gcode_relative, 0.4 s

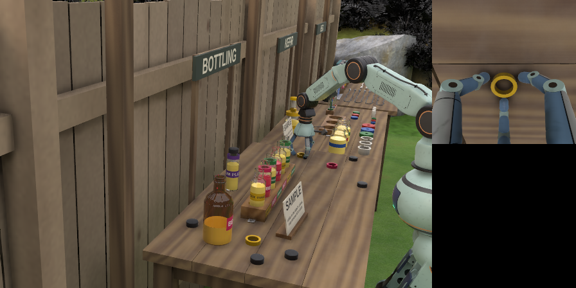R 504 -396 16, 0 0 -100, 50 87 0, 58, tips 0 -37 146, 32 18 146, -32 19 146. Base. Camera 153 1870 743, 31 -90 -30, -94 -34 4

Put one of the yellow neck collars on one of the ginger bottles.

G91 G1 X0.0 Y0.0 Z0.0 A0.0 B0.0 C0.0 S46.1
M100 (thumb) 0.0 8.2 0.1
M100 (index) -6.3 -3.6 0.1
M100 (middle) 6.5 -3.9 0.1
